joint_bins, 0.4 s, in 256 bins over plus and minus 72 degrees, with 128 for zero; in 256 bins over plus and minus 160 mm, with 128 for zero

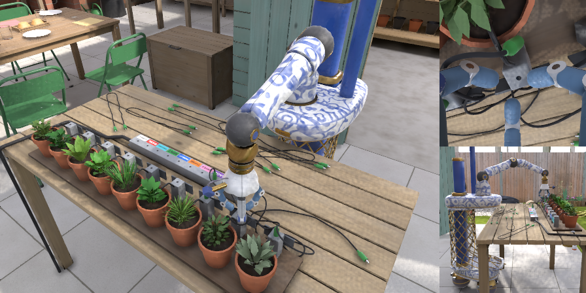R joints -32 62 -40 63 39 66 136, 650 139 103, 2 1 -100, -79 -61 -2, 33, tips 0 -24 133, 21 12 133, -21 12 133. Torso joints 560. Base. Camera 1145 457 736, -64 -49 -58, -60 80 -1

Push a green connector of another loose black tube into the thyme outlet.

126 124 127 135 127 126 126 59 128 128 128 128 128 128 128 128 128 128 128 128 128
